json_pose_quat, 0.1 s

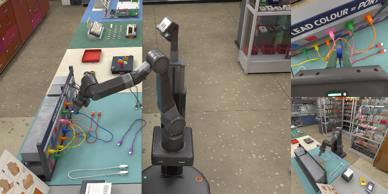R 188 -537 210, -11 -48 -87, -98 22 0, 15. Base. Camera 1596 -13 1228, -83 -8 -54, -8 100 -3
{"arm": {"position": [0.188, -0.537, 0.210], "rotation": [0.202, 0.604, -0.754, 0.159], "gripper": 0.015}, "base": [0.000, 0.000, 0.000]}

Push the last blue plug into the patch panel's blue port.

{"arm": {"position": [0.243, -0.538, 0.216], "rotation": [0.196, 0.633, -0.730, 0.166], "gripper": 0.000}}
